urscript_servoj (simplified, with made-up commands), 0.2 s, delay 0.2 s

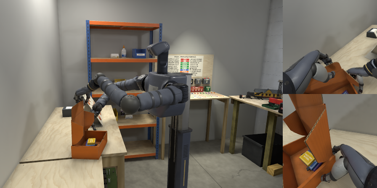R joints 60 64 -88 110 55 -19 73, 520 -162 58, -2 67 -74, 100 2 0, 80, tips 15 -1 125, 24 94 126, 7 94 125, -10 40 66, -22 39 59. L joints 85 14 -72 95 59 -66 57, 554 -126 286, 1 -32 -95, -86 48 -17, 19, tips 15 -30 124, 24 -64 125, 6 -65 125, -10 -40 66, -22 -39 60. Torso joints 728. Base. Camera 768 1199 607, -42 -89 -20, -91 42 1
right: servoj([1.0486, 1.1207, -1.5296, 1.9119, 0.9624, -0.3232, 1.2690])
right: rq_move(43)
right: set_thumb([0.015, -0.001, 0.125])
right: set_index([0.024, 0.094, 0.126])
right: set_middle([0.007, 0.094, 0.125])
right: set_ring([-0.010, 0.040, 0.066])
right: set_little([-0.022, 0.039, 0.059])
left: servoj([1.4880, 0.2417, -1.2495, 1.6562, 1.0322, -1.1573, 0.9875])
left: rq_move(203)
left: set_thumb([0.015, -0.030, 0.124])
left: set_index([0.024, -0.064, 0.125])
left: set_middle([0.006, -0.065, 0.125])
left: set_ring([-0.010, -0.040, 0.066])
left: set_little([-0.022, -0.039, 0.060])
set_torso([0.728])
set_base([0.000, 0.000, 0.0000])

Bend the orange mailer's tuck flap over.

right: servoj([1.0335, 1.1199, -1.5151, 1.9203, 0.9338, -0.3302, 1.2916])
right: rq_move(44)
right: set_middle([0.007, 0.095, 0.125])
right: set_ring([-0.010, 0.041, 0.065])
right: set_little([-0.021, 0.039, 0.059])
left: servoj([1.4807, 0.2433, -1.2524, 1.6616, 1.0230, -1.1531, 0.9921])
left: rq_move(230)
left: set_thumb([0.015, -0.036, 0.124])
left: set_index([0.024, -0.060, 0.125])
left: set_middle([0.006, -0.060, 0.125])
set_base([0.000, 0.000, 0.0001])
